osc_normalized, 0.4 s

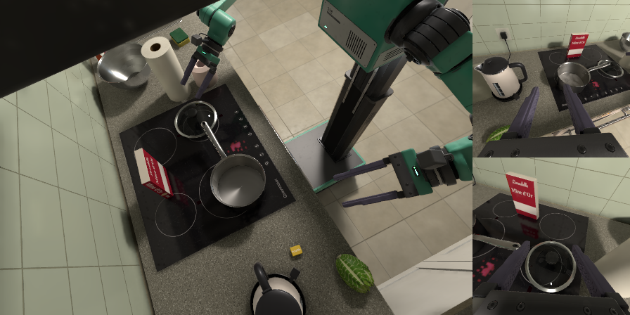R 591 -179 1107, 79 22 -58, 27 -96 0, 80. L 410 382 1229, 78 -30 -55, -27 -95 14, 46. Camera 613 435 1733, -6 -42 -90, -89 44 -14

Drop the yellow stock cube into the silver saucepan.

[0.000, 0.000, 0.000, 0.000, 0.000, 0.000, -1.00, 0.189, 0.151, -0.566, 0.094, 0.004, 0.157, -0.15]
